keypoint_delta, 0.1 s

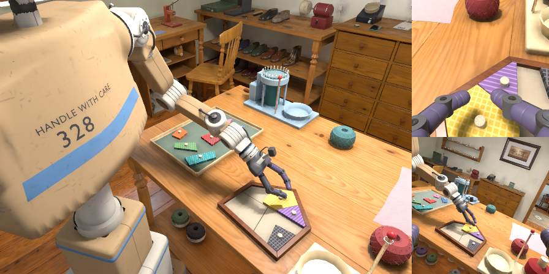R -37 388 145, 42 7 90, 88 -28 -39, 126, tips 0 -74 146, 0 74 147. L 226 658 616, 68 58 -44, -55 0 -84, 21, tips 0 19 146, 0 -19 147. Base. Camera 724, -2 59 81, 100 3 0

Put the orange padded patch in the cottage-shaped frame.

R500500500501500500500500500 L483502515525499530509499529t500500500i500500500 B500500500
